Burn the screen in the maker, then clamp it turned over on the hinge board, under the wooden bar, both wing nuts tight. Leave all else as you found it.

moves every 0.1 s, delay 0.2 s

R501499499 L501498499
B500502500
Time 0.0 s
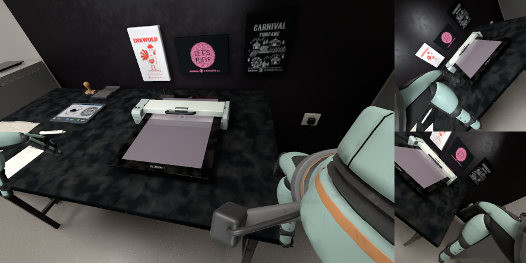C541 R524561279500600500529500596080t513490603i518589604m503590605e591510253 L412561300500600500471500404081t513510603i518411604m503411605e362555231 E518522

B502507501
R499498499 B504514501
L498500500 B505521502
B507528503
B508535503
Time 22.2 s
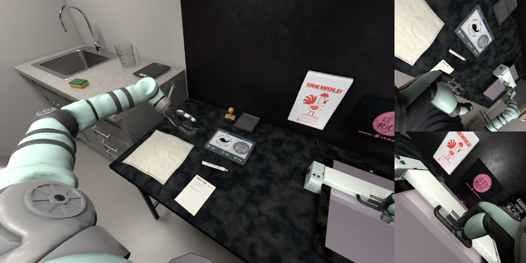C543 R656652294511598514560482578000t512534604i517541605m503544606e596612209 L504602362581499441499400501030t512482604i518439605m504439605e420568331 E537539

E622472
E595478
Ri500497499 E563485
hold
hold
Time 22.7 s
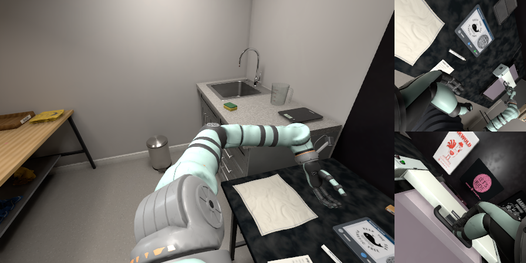C530 R660657169518598503597482517000t512534604i517541605m503544606e558617147 L594607321519499402500400501030t512482604i518439605m504439605e511573357 E579530

Rt501505498
Ri500498499
hold
hold
Rt501505498
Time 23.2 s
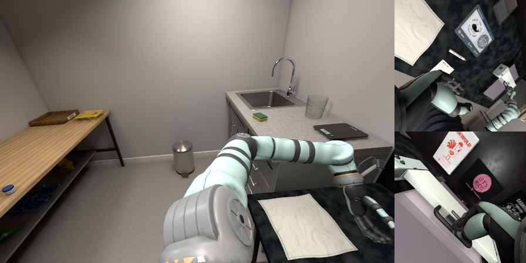C528 R652657151518598501598482506000t512534604i518540605m503544606e548618141 L604608310507499400500400501030t512482604i518439605m504439605e526573354 E586528

E496500
Rt501505498 E484500
E465500
E443500
Rt501504498 E421500
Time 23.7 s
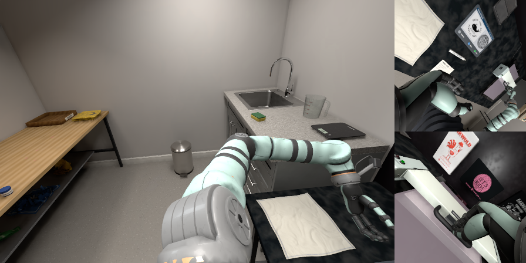C528 R653657154518598502598482508000t511533603i518539604m503544606e550618142 L602608312509499400500400501030t512482604i518439605m504439605e523573355 E585528

Ri501500499 E399500
E380500
Ri501501500 E362500
R498503498i500501500 E348500
E335500
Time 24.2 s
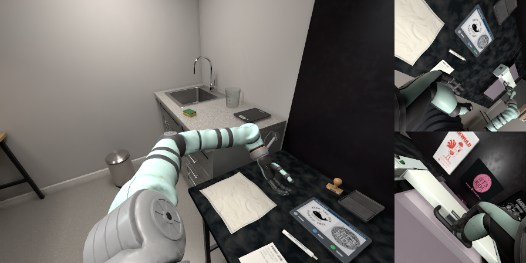C530 R670657227515598509585482549000t511533603i518539604m503544606e581617172 L555607348552499414500400501030t512482604i518439605m504439605e465573352 E559528

E326500
E321500
E319500
E319500
E323500
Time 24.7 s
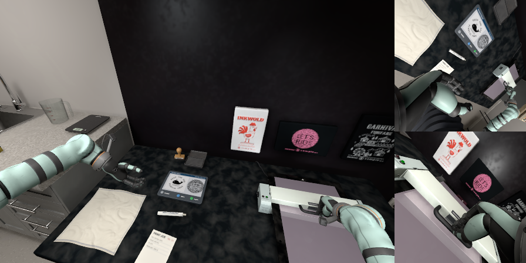C532 R603656361502598518514482597000t511533603i518539604m503544606e592616257 L438606345599499488499400500030t512482604i518439605m504439605e379572277 E507528

E331500
E342500
E356500
E372500
E391500
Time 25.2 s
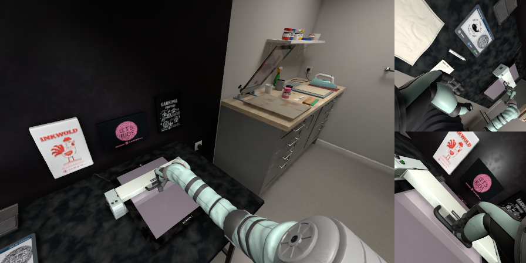C531 R448657388487598512428482567000t511533603i518539604m503544606e527617320 L366607243567499574499400500030t512482604i518439605m504439605e389573156 E452528

E412500
E434500
E458500
hold
hold
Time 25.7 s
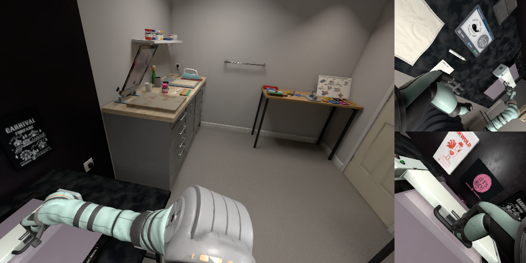C529 R367658332482598503403482516000t511533603i518539604m503544606e470618319 L379608166514499599500400499030t512482604i518439605m504439605e446573106 E418528

hold
hold
hold
hold
hold
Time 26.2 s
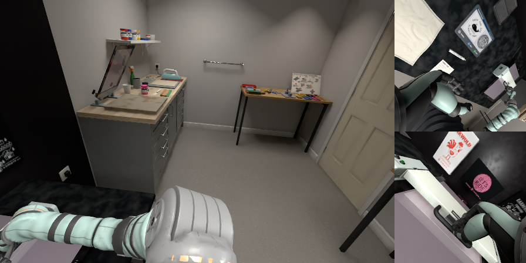C528 R359658322482598501402482508000t511533603i518539604m503544606e463618317 L384608158507499600500400499030t512482604i518439605m504439605e455574102 E414528

E506502
E524506
E552512
E584520
E612526
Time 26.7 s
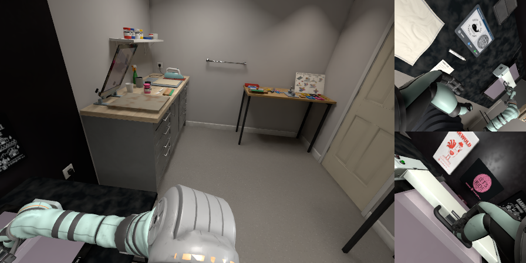C529 R362657326482598502402482511000t511533603i518539604m503544606e466618318 L382608161510499600500400499030t512482604i518439605m504439605e451573104 E416528

E635531
E650535
E656537
E654536
E642533
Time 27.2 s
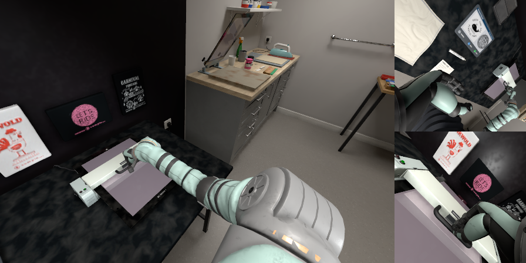C539 R444653388486598512426482565000t511533603i518539605m503544606e524613321 L366603241565499576499400500030t512482604i518439605m504439605e390569155 E451536

E622528
E595522
E563515
hold
hold
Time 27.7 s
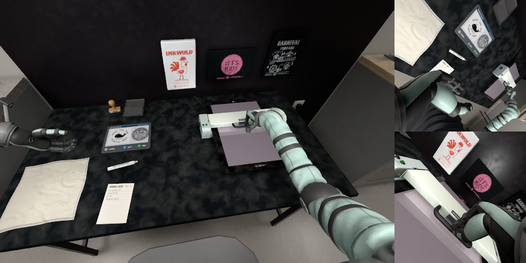C551 R568649385498598518490482598000t511533603i518539605m503544606e582609282 L411599330599499512499400500030t512482604i518439605m504439605e370565250 E493546

hold
hold
hold
hold
hold
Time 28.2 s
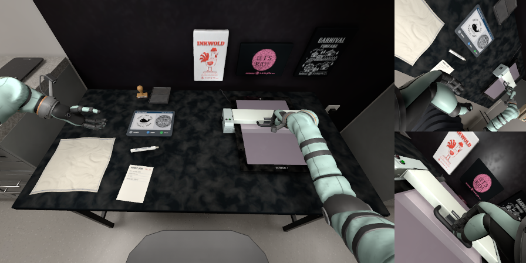C552 R585648376500598518501482598000t511533603i518540605m503544606e587608272 L423598340600499500499400500030t512482604i518439605m504439605e373564265 E500548

hold
Rt501505499i500499499
hold
hold
Rt502506499i499499499
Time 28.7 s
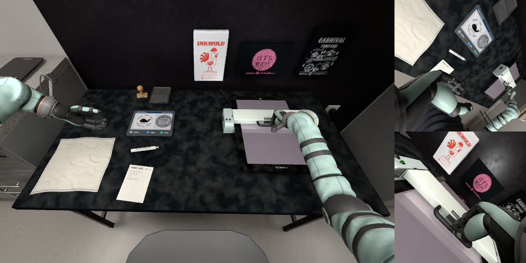C552 R585648376500598518501482598000t511534603i518540605m503544606e588608272 L423598340600499500499400500030t512482604i518439605m504439605e373564265 E500548

hold
hold
hold
Ri499498499
hold
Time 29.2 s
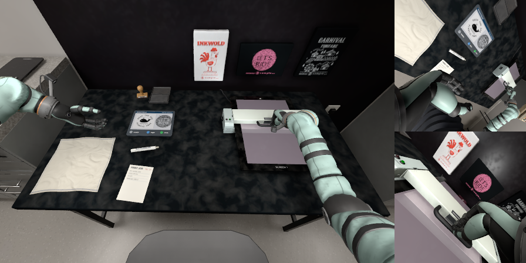C552 R585648376500598518501482598000t511534604i518539604m503544606e588608272 L423598340600499500499400500030t512482604i518439605m504439605e373564265 E500548

hold
Ri500498499
hold
Rt503506498
hold
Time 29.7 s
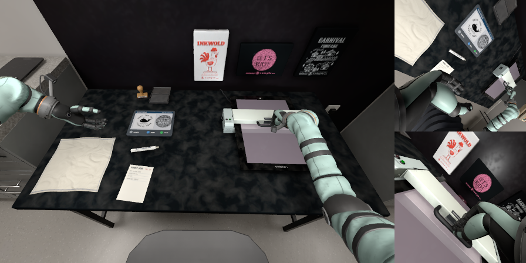C552 R585648376500598518501482598000t510534604i517539604m503544606e588608272 L423598340600499500499400500030t512482604i518439605m504439605e373564265 E500548

hold
hold
hold
hold
hold
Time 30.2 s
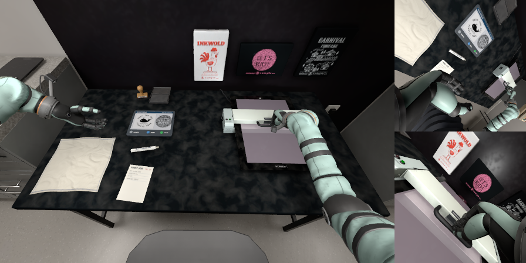C552 R585648376500598518501482598000t510534604i517539604m503544606e588608272 L423598340600499500499400500030t512482604i518439605m504439605e373564265 E500548

hold
hold
hold
hold
hold
